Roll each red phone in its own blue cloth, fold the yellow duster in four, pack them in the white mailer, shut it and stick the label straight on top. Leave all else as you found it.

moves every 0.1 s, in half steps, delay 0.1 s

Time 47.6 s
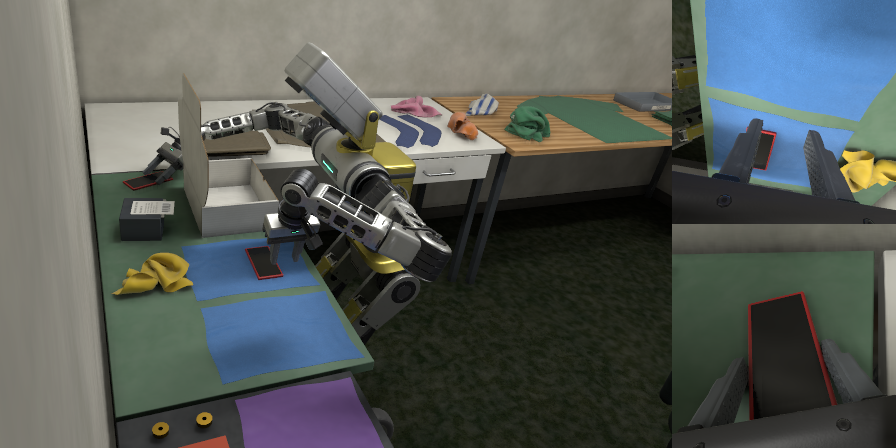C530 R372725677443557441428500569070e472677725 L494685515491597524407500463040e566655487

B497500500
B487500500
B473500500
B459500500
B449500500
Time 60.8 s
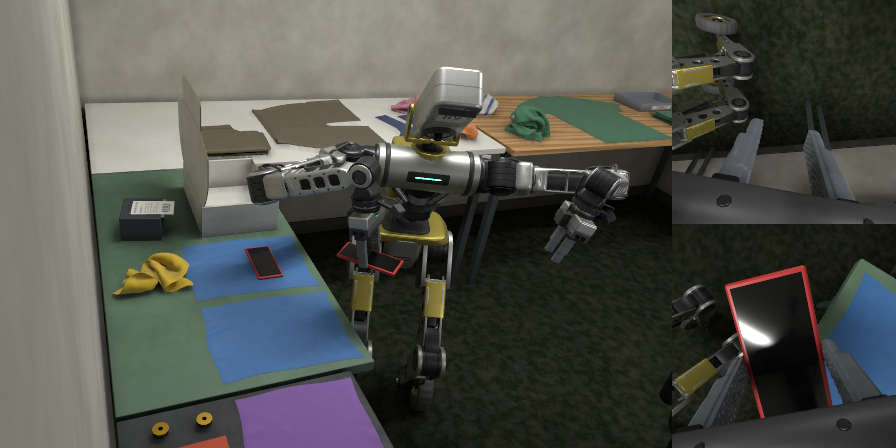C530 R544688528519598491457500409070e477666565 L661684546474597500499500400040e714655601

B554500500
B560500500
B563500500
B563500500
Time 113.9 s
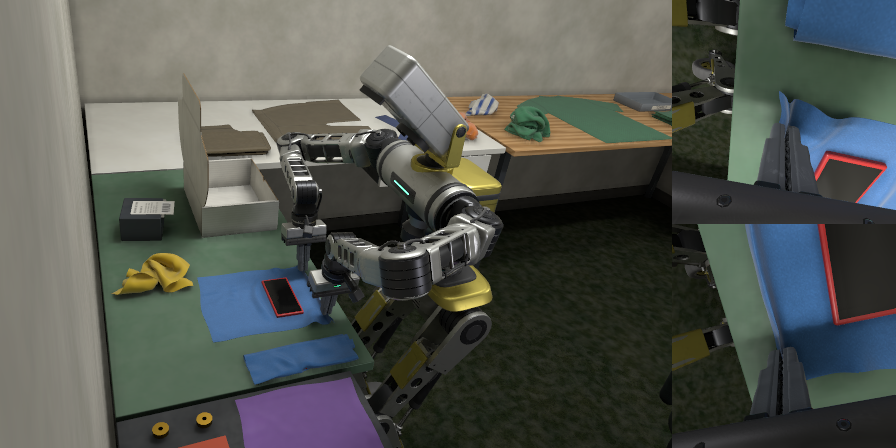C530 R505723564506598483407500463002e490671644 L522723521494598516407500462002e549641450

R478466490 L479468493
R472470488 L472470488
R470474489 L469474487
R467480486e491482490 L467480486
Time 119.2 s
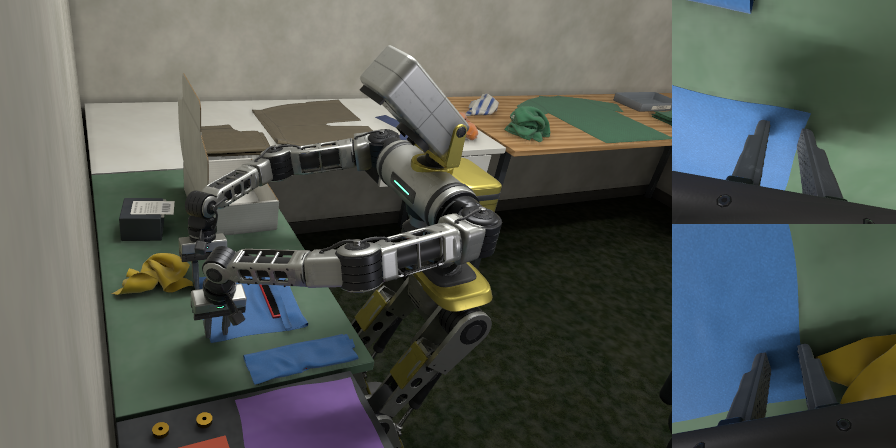C530 R445727539506598484407500463028e481668608 L460727496493598516407500462028e531654471

hold
R500504500500500500494 L500502500498500499494
hold
hold
hold
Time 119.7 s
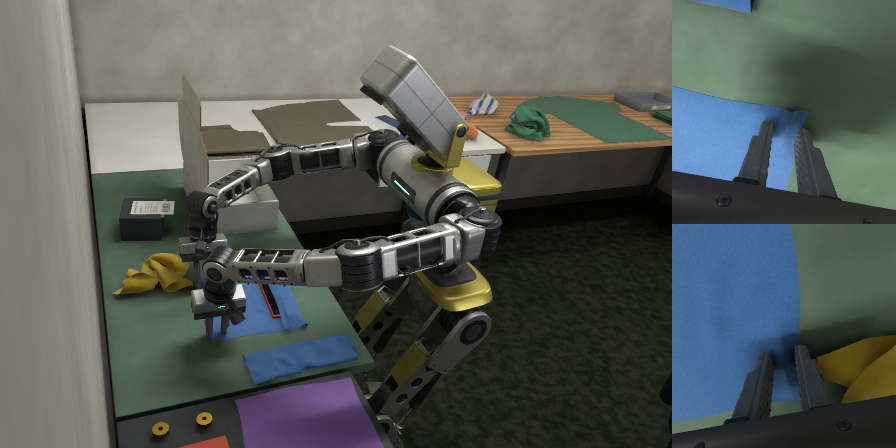C530 R445727538506598483407499463022e481669608 L460727496493599516407500462022e531654471

R499504502501500498494 L500502500500500500495
R501504503
R502504501500500500496 L503502499500500500494
R502504501
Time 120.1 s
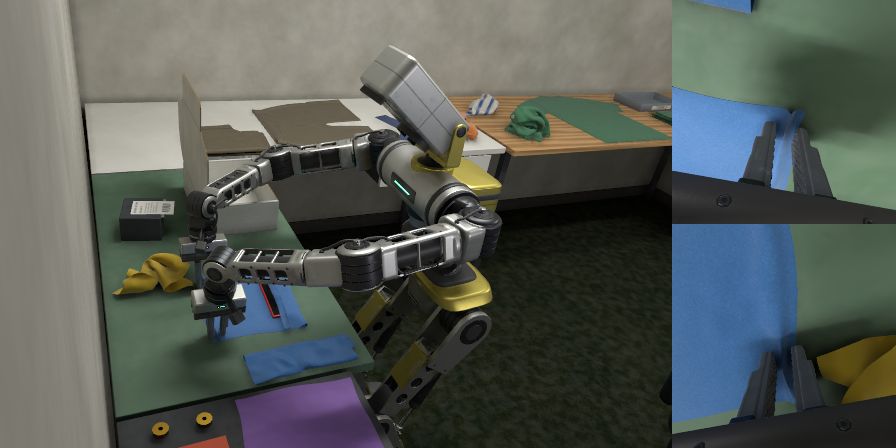C530 R445727539507598484407500463012e481669608 L460727496493599516407500462011e531654471

hold
L500502500
R501504503501500498497 L500502500500500500497
R503504503501500498497 L502502501
R504504501500500500497 L502502501500500500497
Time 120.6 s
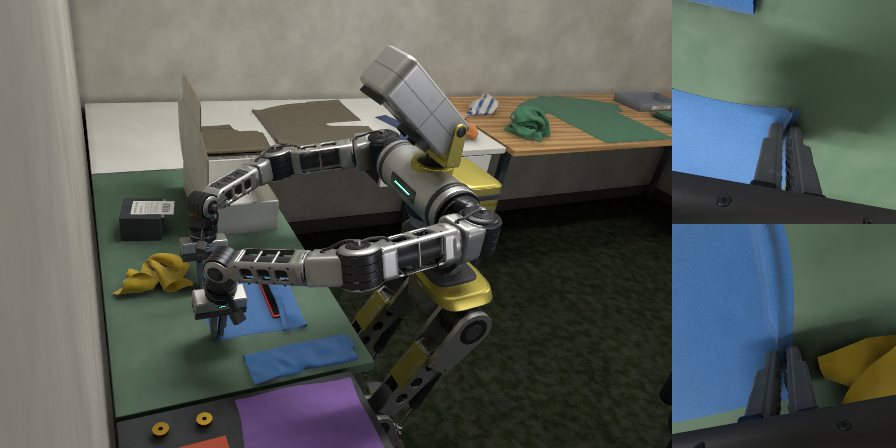C530 R445727539506598483407500463008e481669608 L460727496493599516407500462006e531654470

R504504501 L502502501
R501504503500500500497 L502502501
R501504503 L502502501
R503504503 L502502501
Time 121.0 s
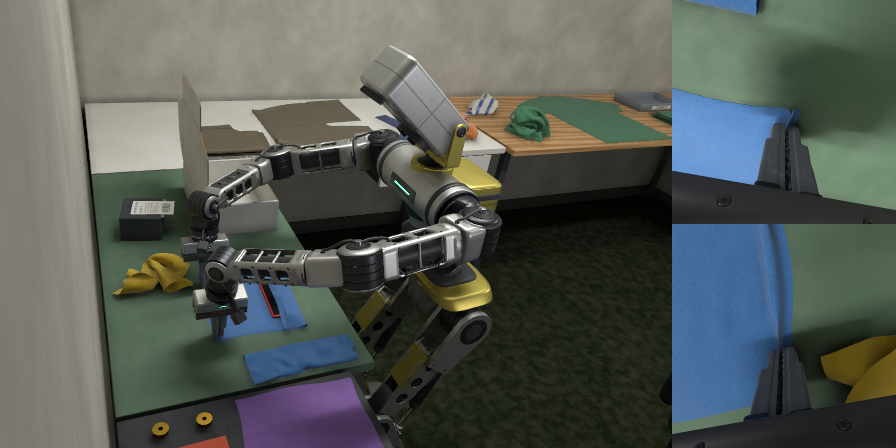C530 R446727539506598483407499462002e481669609 L461727496493599516407499462002e532654470

R503504503503500499504 L502502501501500498504
hold
hold
hold
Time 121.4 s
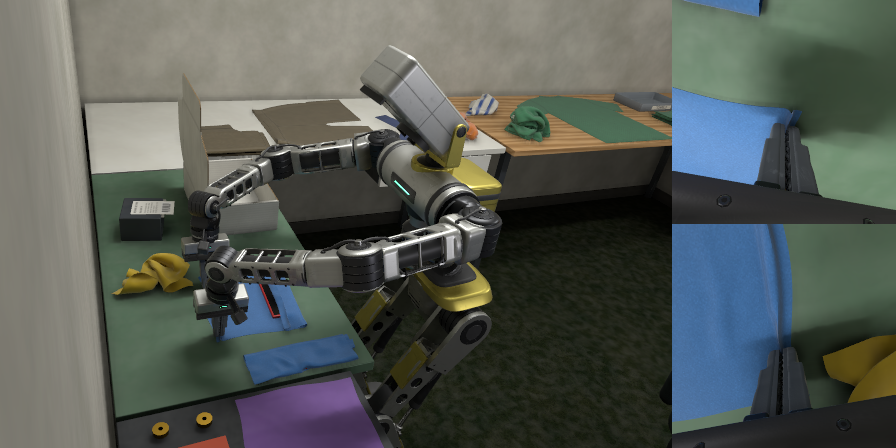C530 R446727539506599484407500462002e481669609 L461727496494599516407500462002e532654470

hold
R502494501 L502494501
R504482501 L504482501
R507462505 L508462503
R513448507 L513446507
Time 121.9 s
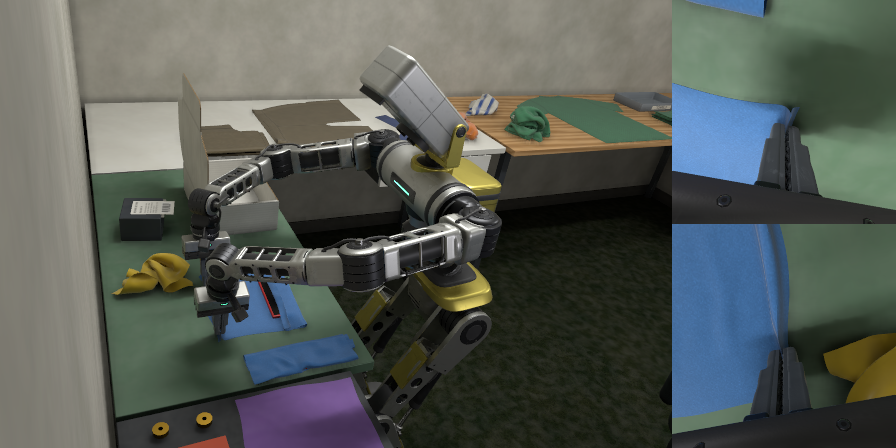C530 R447724539507599484407500462002e480668609 L462724497494599516407500462002e532653469

R517440506 L516440508
R522442510500500500500 L523440508
R528444512 L529444513
R533446514 L535446515
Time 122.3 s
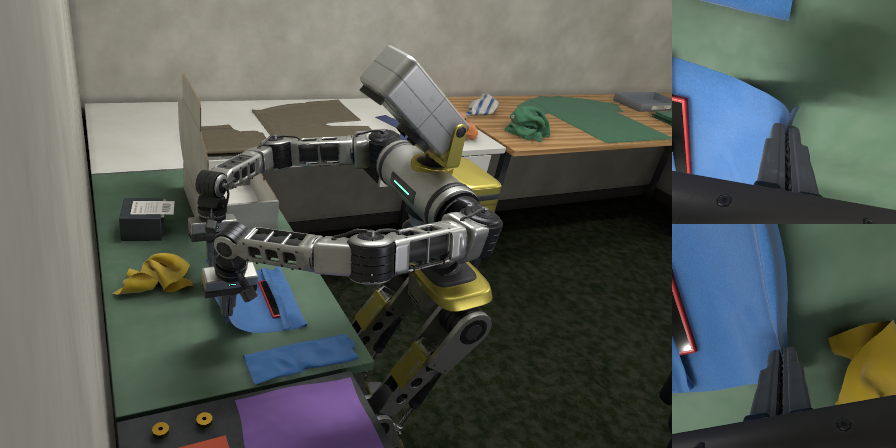C530 R451712541506599484407500463002e480663614 L466711498493599516407500462002e535645465

R539450516 L539452516
R545456518 L545456518e527462478
R546462519 L548462519
R550468522 L552468521
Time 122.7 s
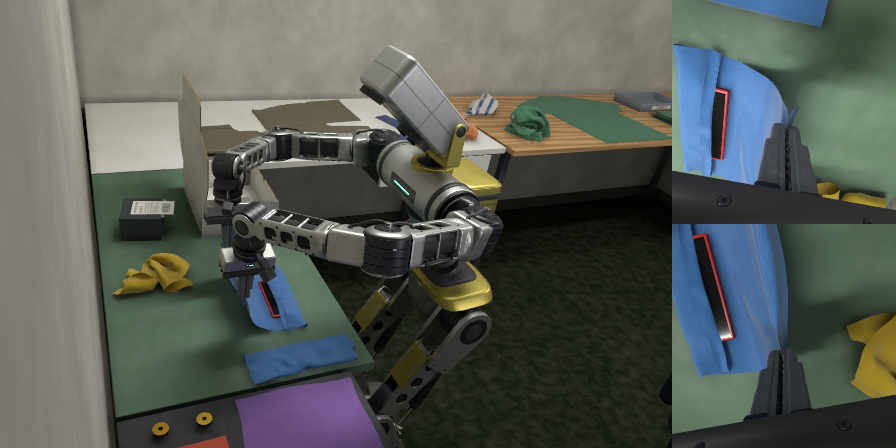C530 R460701545506598484407499462002e479659620 L475701502493599516407500462002e540637460

R553476523 L555476524
R557482525 L557482525
R558488523 L558488523500500500500
R560496523 L560494523
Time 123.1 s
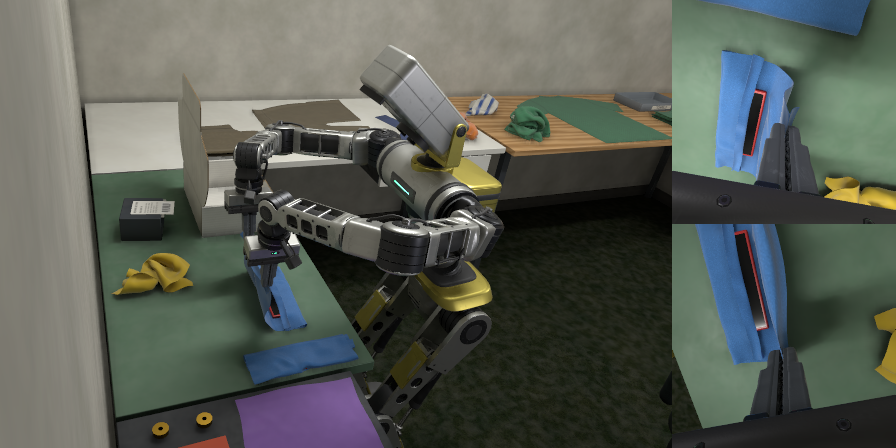C530 R472696550506599484407499463002e481658627 L487696507493599516407500462002e546632455

R560504523 L559504525
R557512525 L559512525e519490490
R555518524 L558520523
R554524521 L556524522
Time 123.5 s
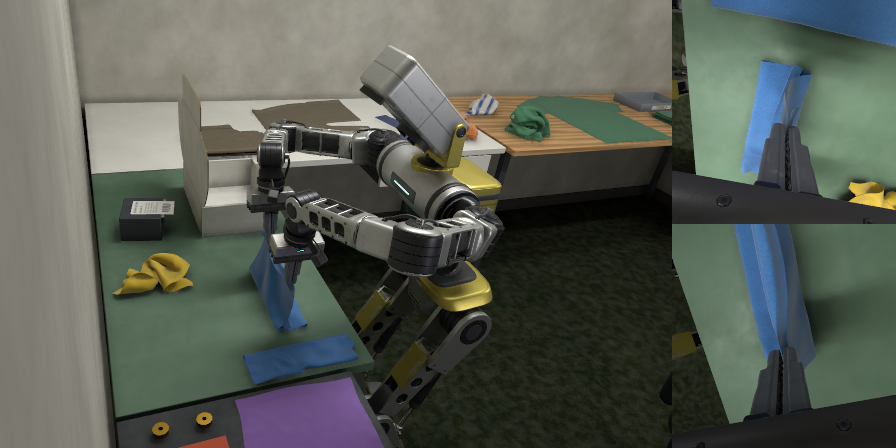C530 R485697555506598484407500463002e482659633 L500697513493599516407499462002e551630452

R550532520 L552532521
R546540519e510510520 L548540521
R543546517 L542544519
R537550515 L539550516
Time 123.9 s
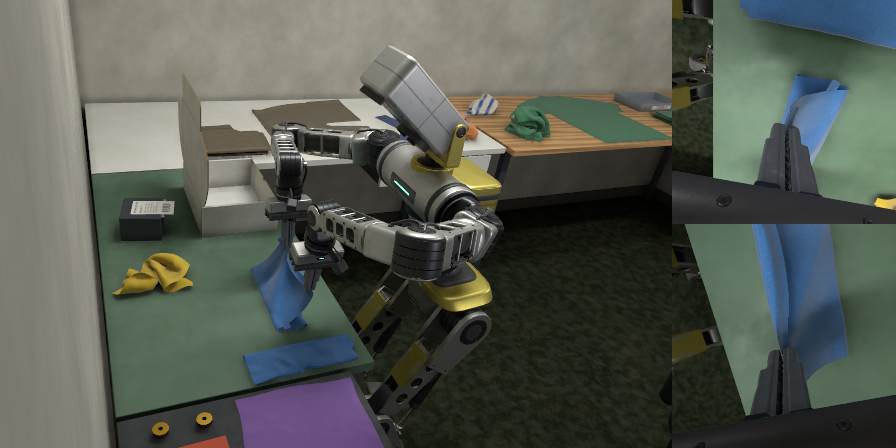C530 R495705559506599484407500463002e484661638 L511705517493599516407500462002e553631450

R531554513 L531554513
R524556511 L526558511
R516558508 L519558507e485526505
R511556504 L511554504e489524502
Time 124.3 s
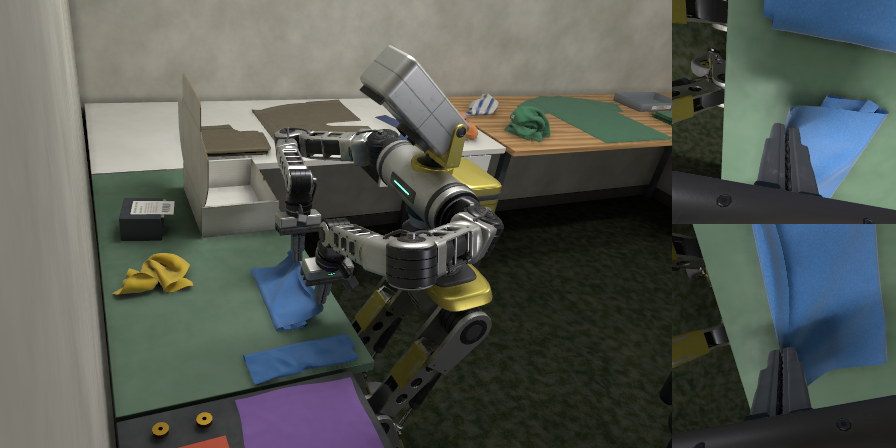C530 R502717562506599484407500462002e487666641 L518717520494599516407500462002e551636450

R506542502 L506542502e490520503
R502526501 L504528501
R500512500 L500512500
L500504500
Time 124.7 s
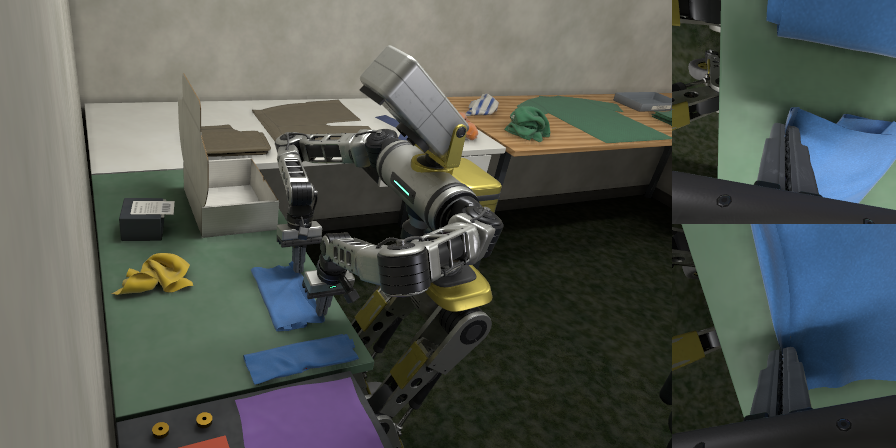C530 R503725562507599484407500462002e488671642 L519725520493599516407500462002e548640451

hold
hold
R500500500500500500510 L500500500500500500510
R500500500500500500504 L500500500500500500505
hold
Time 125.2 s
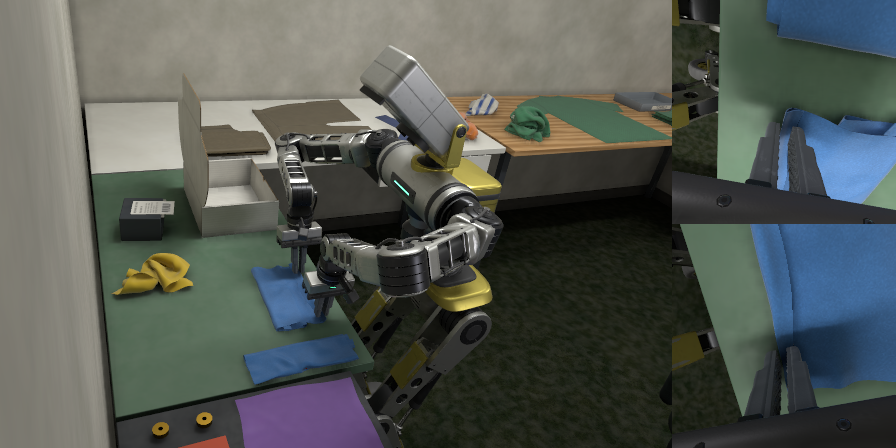C530 R503725562506599484407500462009e489671642 L519725520493599516407500462009e548641451

R502500501500500500508 L502500501500500500506
R504500501500500500515 L504500501500500500513
hold
R503496503500500500505 L502494501500500500505
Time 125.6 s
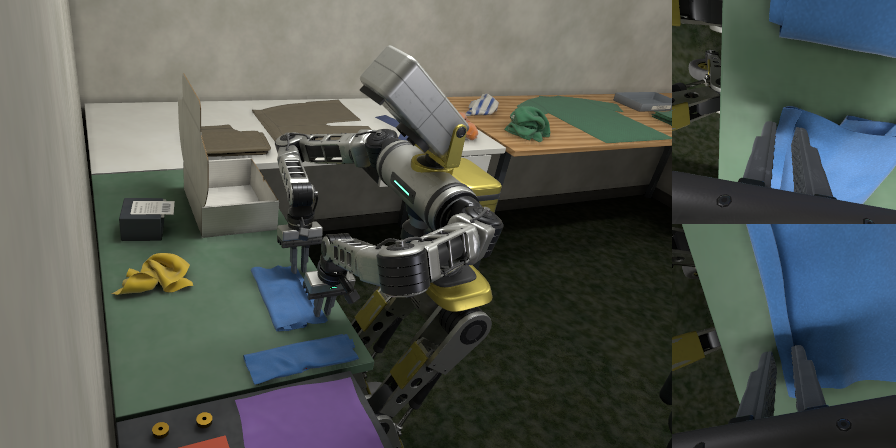C530 R503725562506599484407500462017e489671642 L520725520493599516407500462017e548641451

R504488501 L504488501
R503476499500500500503 L504476499
R501464496 L506462494
R495462490502500501516 L505454479500500500505
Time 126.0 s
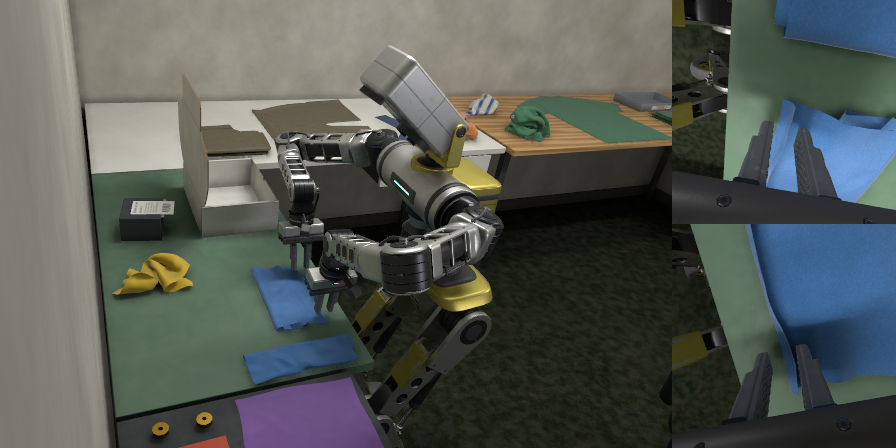C530 R504721562506599484407500463025e488670642 L520721520493599516407500462022e549639451

R487470476506500502500 L506456453
R477480462508500503523 L506460430500500500506
R471490451509500503500 L507462413
R468496446509500503521 L508464407501500498506e595492460
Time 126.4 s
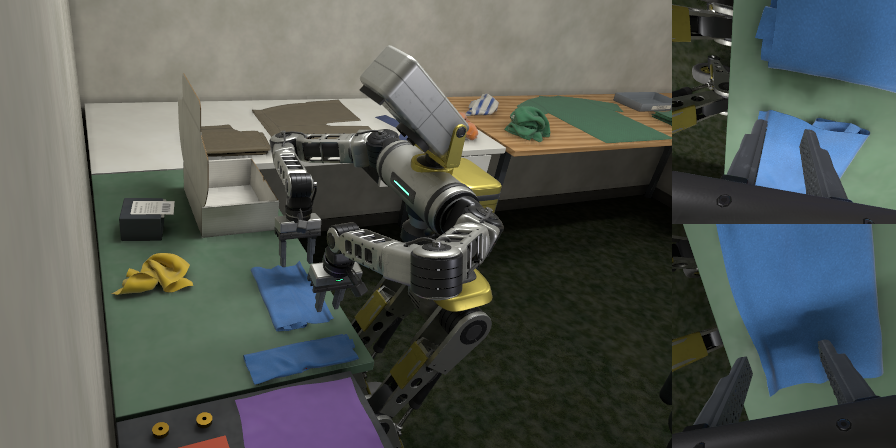C530 R500716556505599488407500462064e485668635 L522712509493599516407499462033e561635444

R469498444509500503500 L506466405
R473502439507500505514 L503468408500500500500
R480510431505500504500 L500474411
R487514436501500503503 L498480423
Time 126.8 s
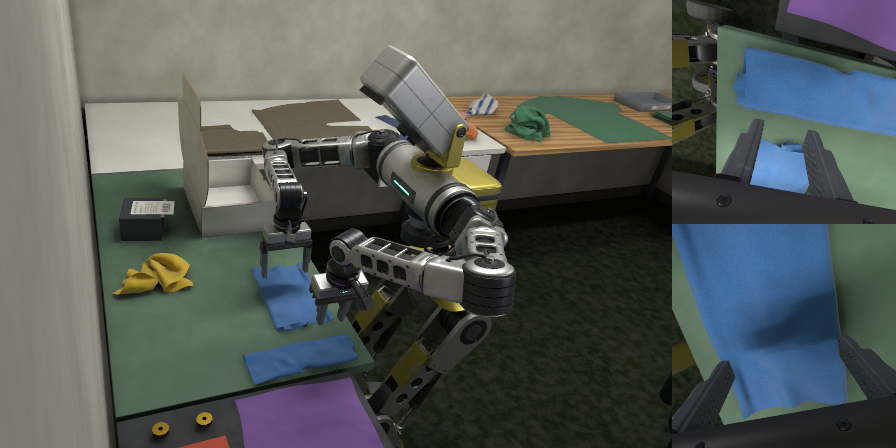C530 R494716543503600495407500463099e481667619 L523704488493598517407500462039e581635437

R493514453 L498488446
R497508471 L497492471
R500504489500500500500 L498496489
L499500497
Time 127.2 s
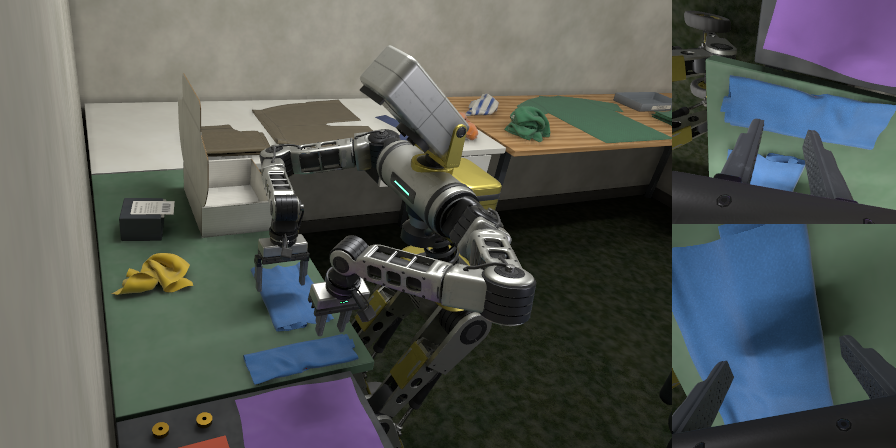C530 R493718534502600495407500462102e481668608 L522702478493598517407500462039e589637435

R500500500
hold
R500502500
R500508500
R500518500
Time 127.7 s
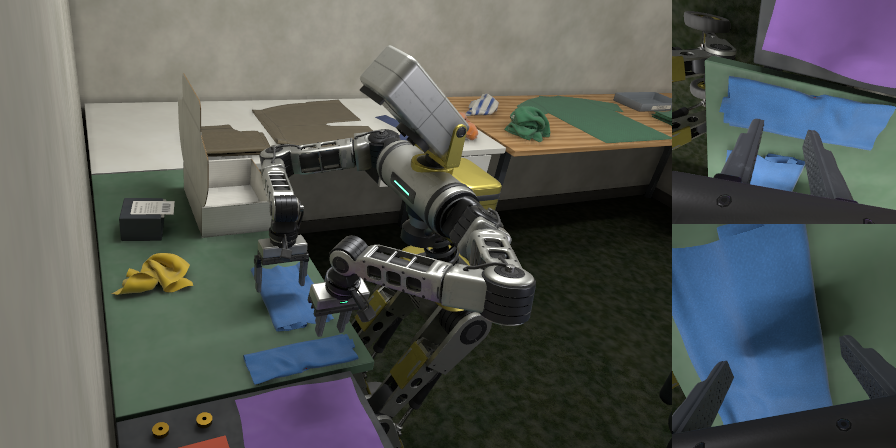C530 R492718534502600495407500462102e481668608 L522702478493598516407500462039e589637435

R498526499
R498528499
R500526500
R500520500
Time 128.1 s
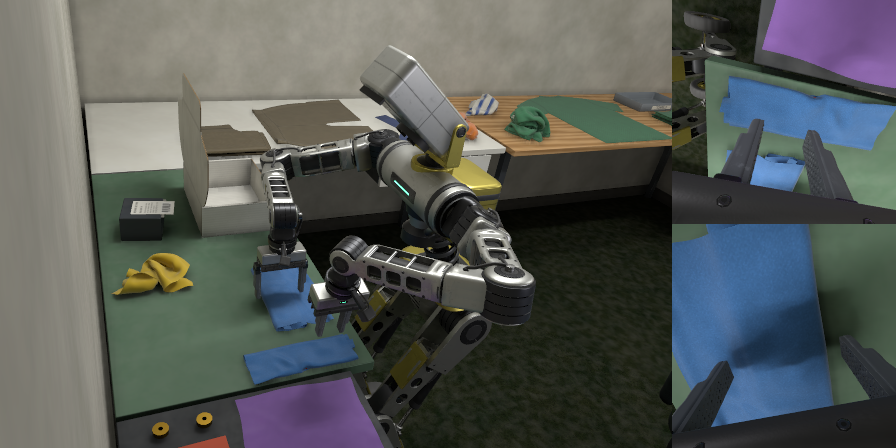C530 R492724534502600495407500462102e481670608 L522702478493598516407500462039e589637435

R500514500
R500508500
R500504500
R500504500
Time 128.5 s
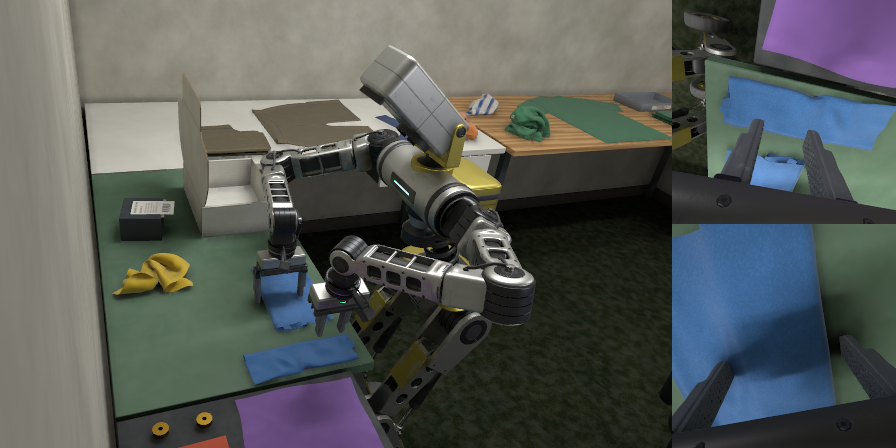C530 R492727534502600495407500462102e482672608 L522702478493598516407500462039e589637435

R500502500
hold
hold
R500500500500500500490
hold
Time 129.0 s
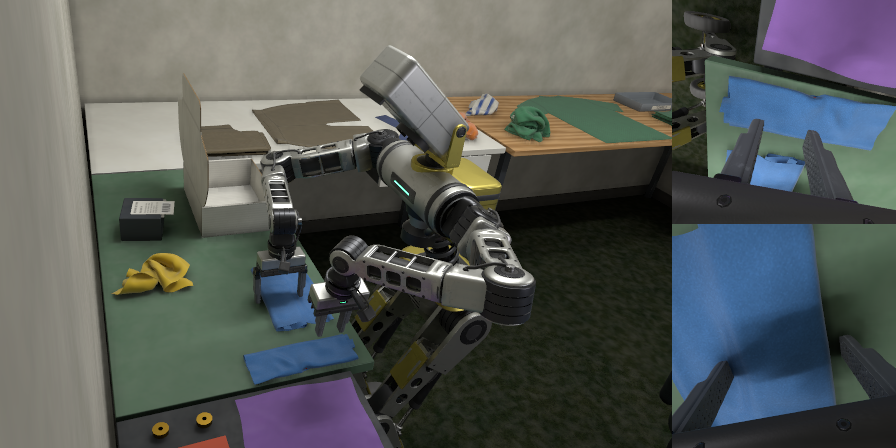C530 R492727534502600495407500462102e482672608 L522702478493598516407500462039e589637435

hold
hold
R500500500500500500490
hold
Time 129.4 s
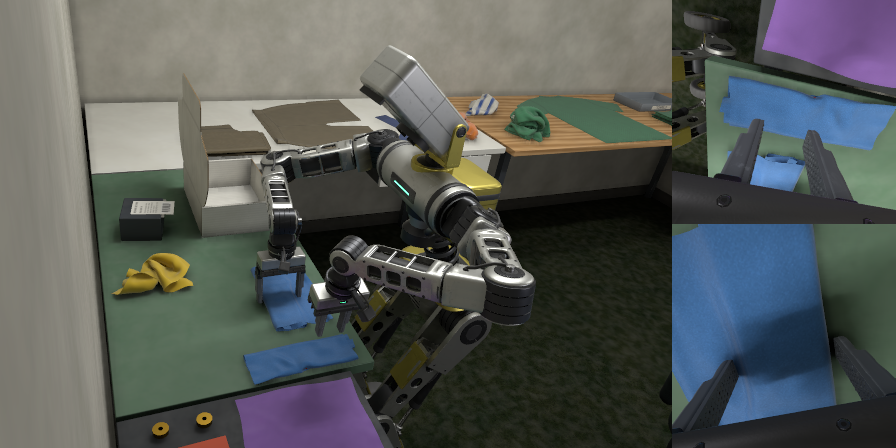C530 R492727534502600495407500462082e482672608 L522702478493598516407500462039e589637435

hold
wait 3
R500500500500500500493
hold
R500500500500500500493
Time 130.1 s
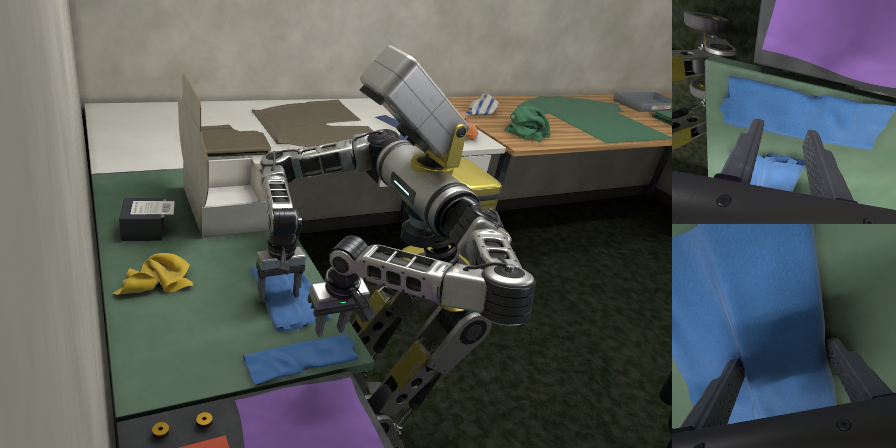C530 R492727534502600495407500463075e482672608 L522702478493598516407500462039e589637435

hold
hold
hold
R500500500500500500493
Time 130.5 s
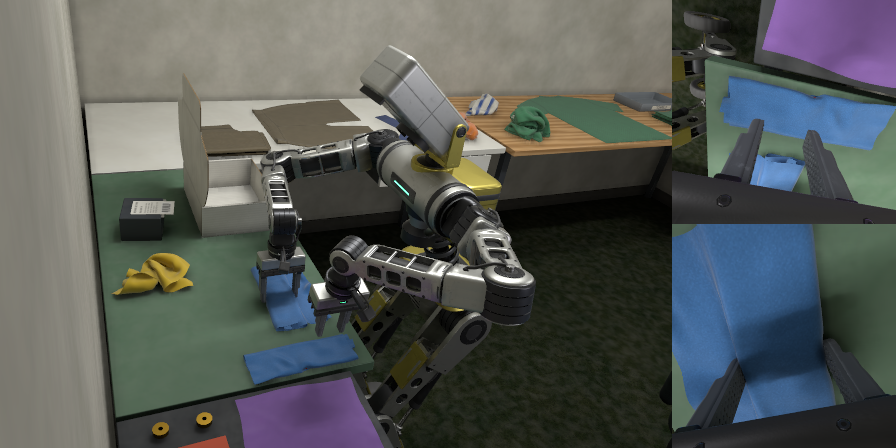C530 R492727534502600495407500463072e482672608 L522702478493598516407500462039e589637435

R500500500500500500504
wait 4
R500496500
R500490500
R500482500
R499476502500498500500
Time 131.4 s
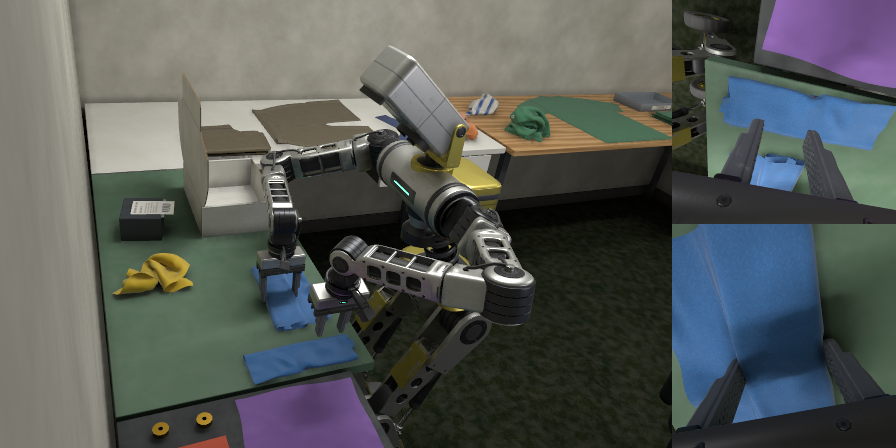C530 R492726534502600495407500462072e482672608 L522702478493598516407500462039e589637435

R498466506500492500500
R495456509500484500500
R493450514500474500500
R493450521500468500500
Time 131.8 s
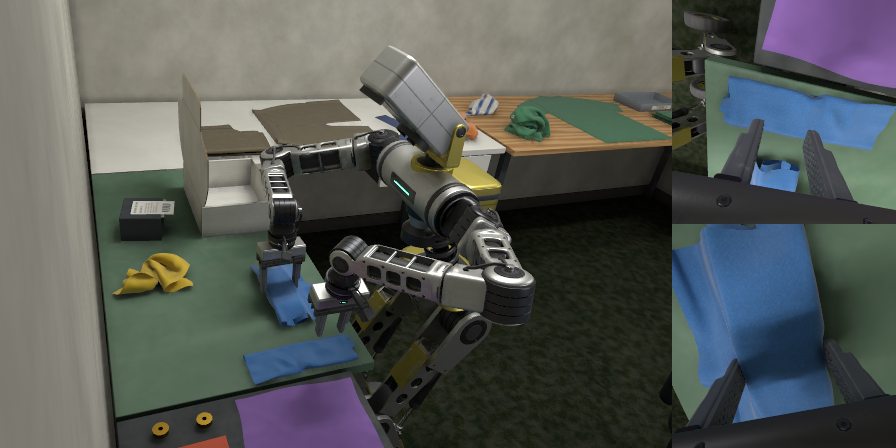C530 R492719535502600495410500457072e481668609 L522702478493598516407500462039e589637435

R491456524500466500500
R489468526500466500500
R489484526500466500500
R488494528500466500500
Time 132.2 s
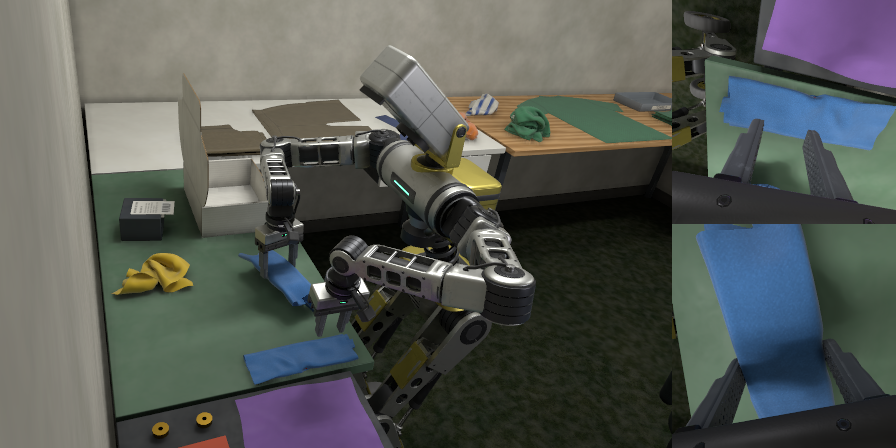C530 R490710540503600496424500435072e480663614 L522702478493598516407500462039e589637435

R487498529500466500500
R487498529500466500500
R487500529502464501500
R488500528502464501500
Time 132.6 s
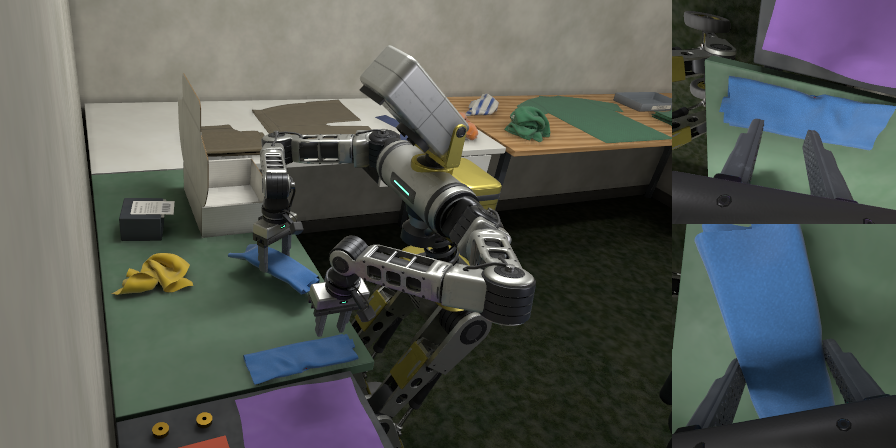C530 R487709547505600497443500418072e480662620 L522702478493598516407500462039e589637435

R488500528500466500500
R487500529500466500500
R487500529500466500500
R485500529500466500500
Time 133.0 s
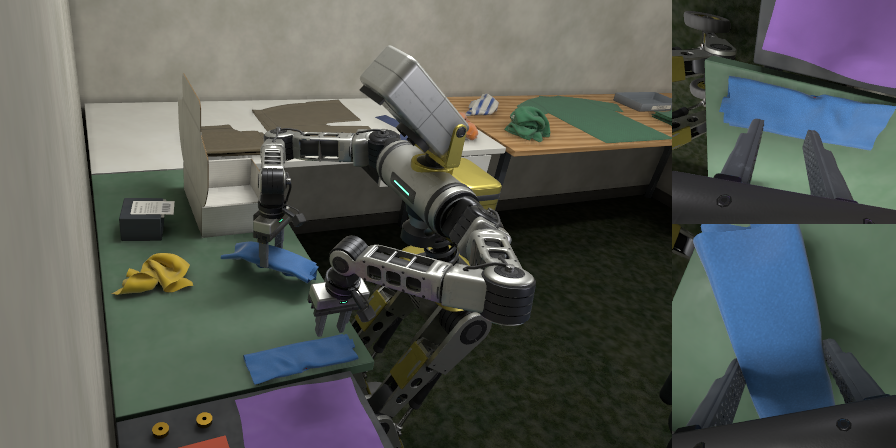C530 R484710553505600498467500406072e481661626 L522702478493598516407500462039e589637435

R485498529500466500500
R487498529500464500500
R487498529500464500500
R487500529500466500500
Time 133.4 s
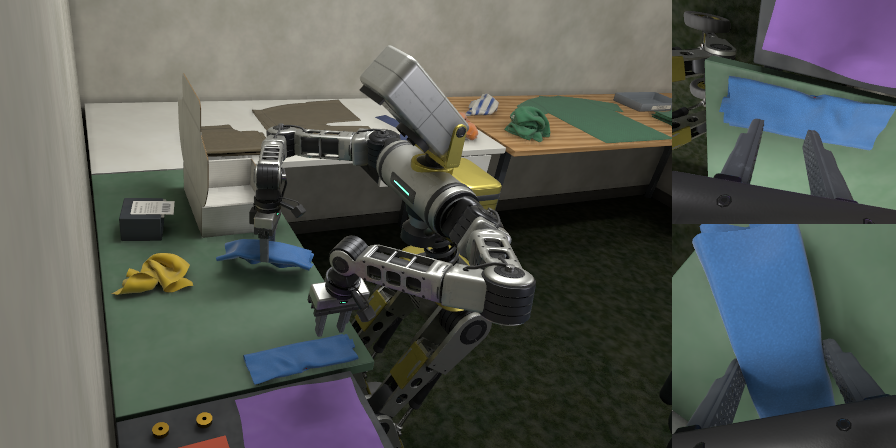C530 R481710559505600499493500400072e482661631 L522702478493598516407500462039e589637435

R487500529502466501500
R487500529502466501500
R488498528500466500500
R489498526500470500500
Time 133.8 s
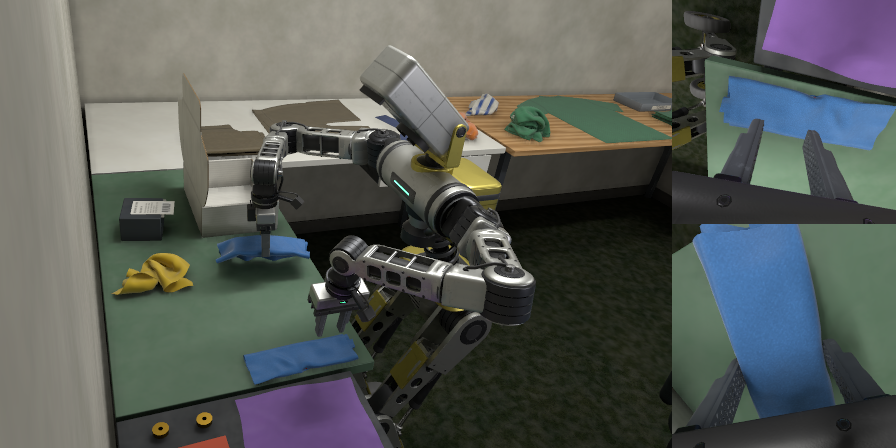C530 R479710565505600501516500401072e484660637 L522702478493598516407500462039e589637435

R491500518500478500500
R494500511500486500500
R498500506500492500500
hold
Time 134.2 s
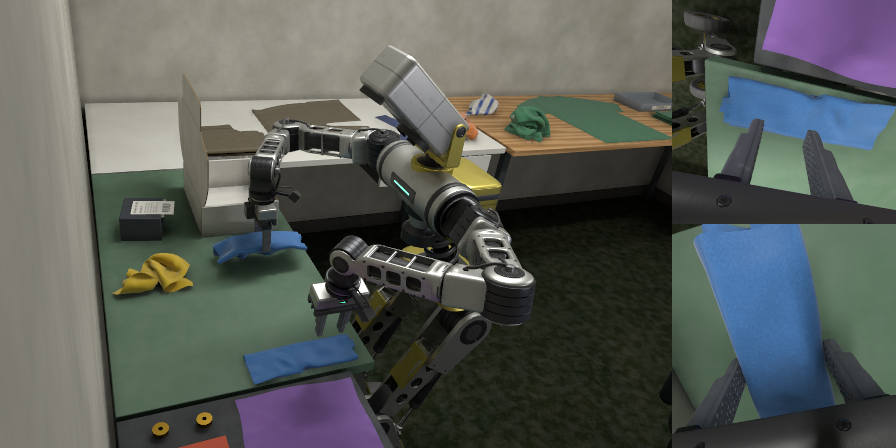C530 R477710570505600502536500407072e485660640 L522702478493598516407500462039e589637435

hold
R500498500
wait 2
R500504500
R499510502
R498518506
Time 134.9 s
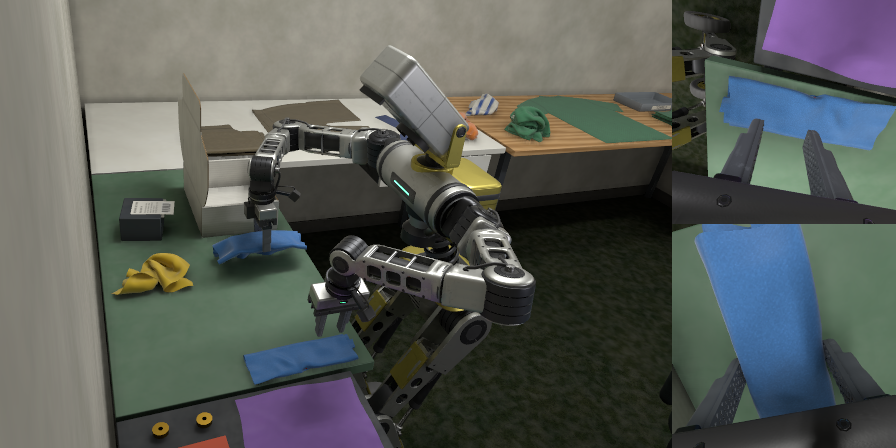C530 R477710570505600502538500407072e485660640 L522702478493598516407500462039e589637435

R495522509
R493522514
R491518524
R489516530
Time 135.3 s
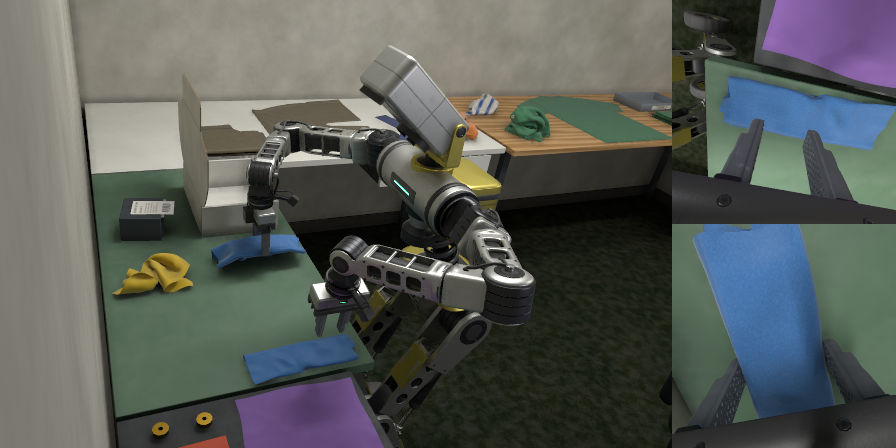C530 R476715572505600502538500407072e486661642 L522702478493598516407500462039e589637435

R487516529
R487516529
R487516529
R487516529
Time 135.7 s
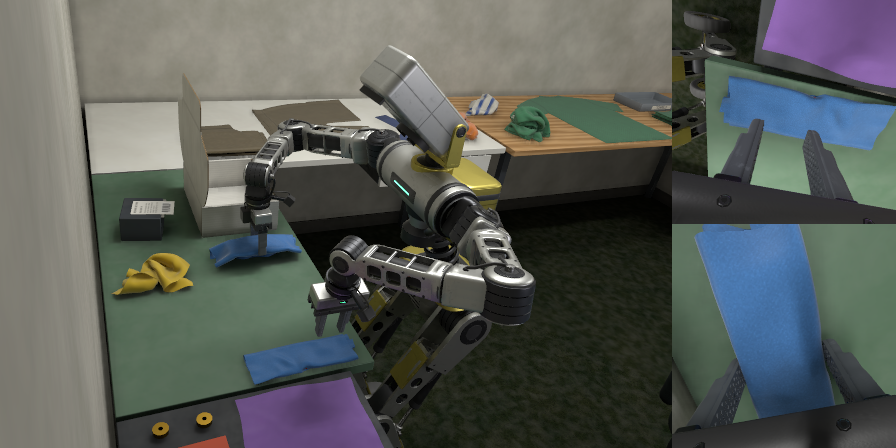C530 R473718579505600502538500407072e489662647 L522702478493598516407500462039e589637435

R488518528
R491518526
R492516523
R492514516e506496508
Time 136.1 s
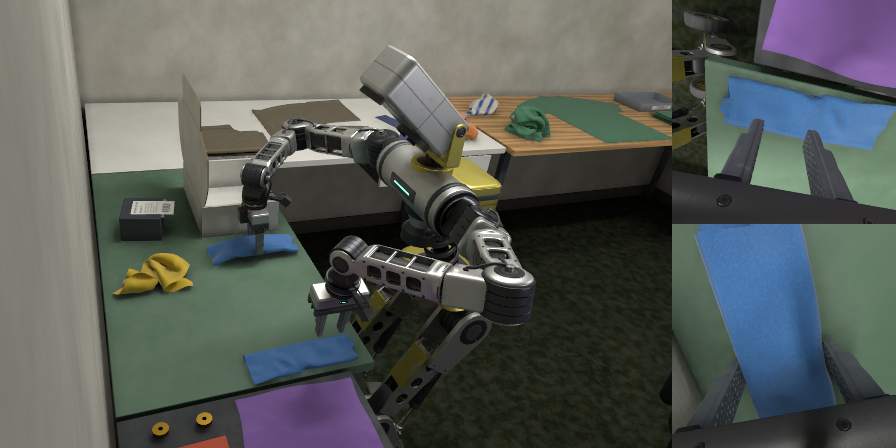C530 R471723585505600502538500407072e492662652 L522702478493598516407500462039e589637435

R493514513e504494508
R497512509
R498508506
hold
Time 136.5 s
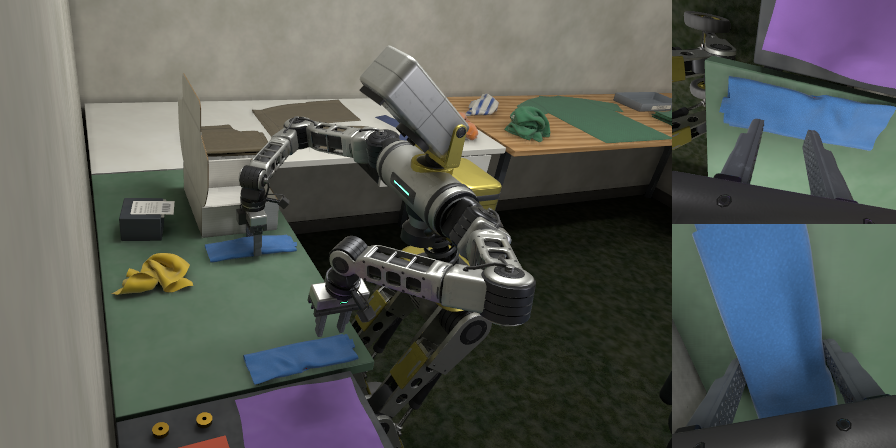C530 R469726588505600502538500407072e493662654 L522702478493598516407500462039e589637435

R500502500
hold
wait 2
R500498500500500500490
hold
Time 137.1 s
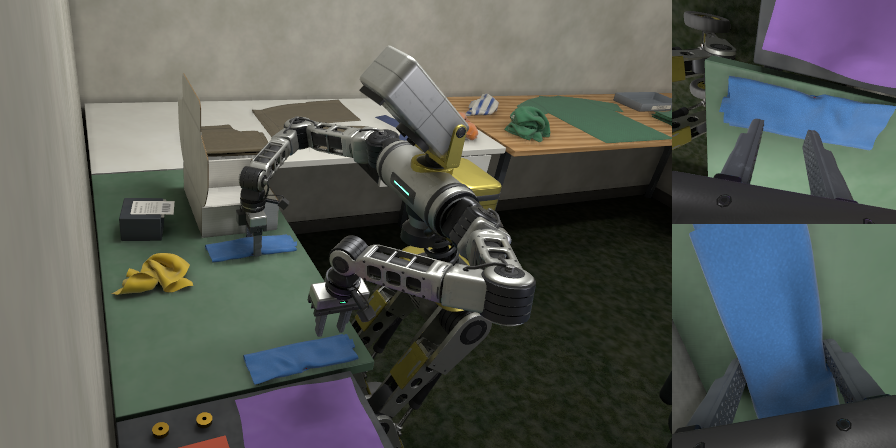C530 R469726588505600502538500407072e493662654 L522702478493598516407500462039e589637435

R500498500500500500490
R500500500500500500490
R500500500500500500517
R500496500
R501490498500500500523
R501480498
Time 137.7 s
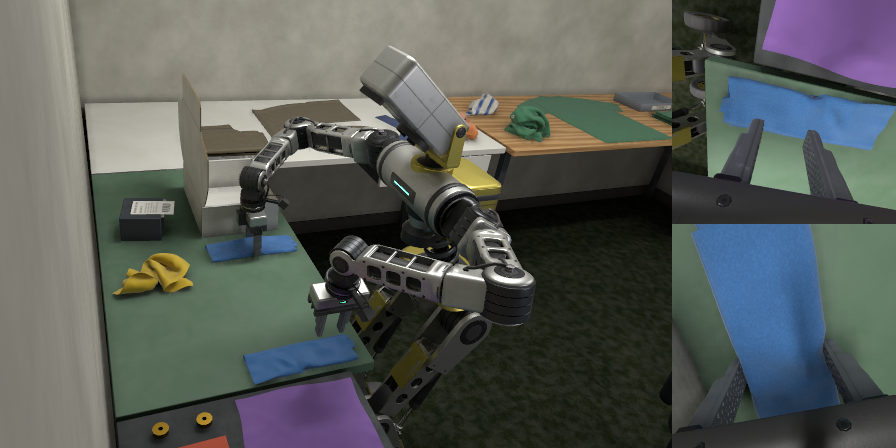C530 R469726588505600502538500407071e493662654 L522702478493598516407500462039e589637435

R501470496
R501462496
R502462494500504500500
R503466492500510500500
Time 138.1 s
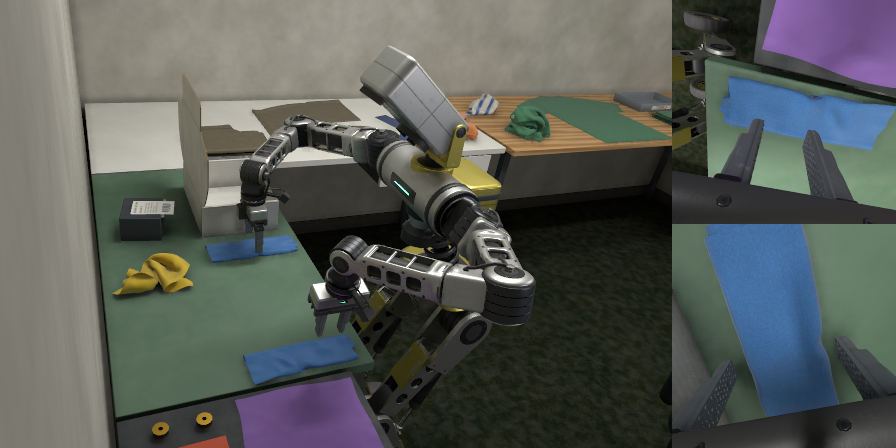C530 R470720588505600502538500407094e493660654 L522702478493598516407500462039e589637435

R504476489501518498496
R505484485499526497500
R504488482498532499496
R506492483500534500500
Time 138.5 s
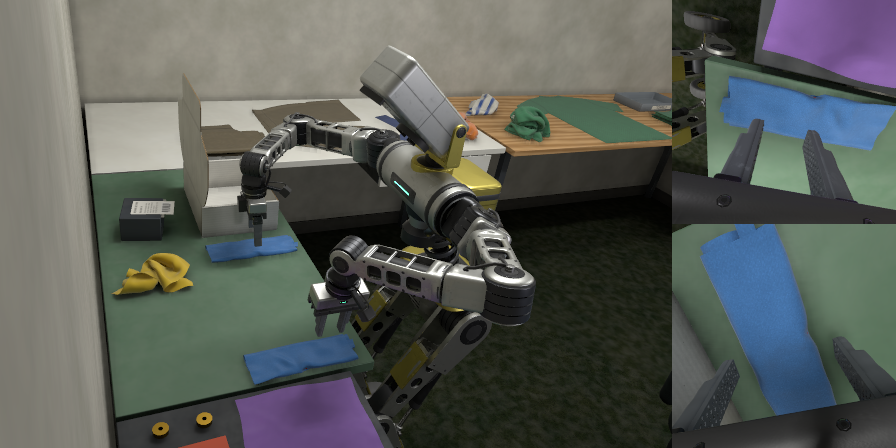C530 R470714585506600501525500403090e492659652 L522702478493598516407500462039e589637435

R506494483501534498500
R505492480501534498500
R504492482500534500495
R504492482498534499500
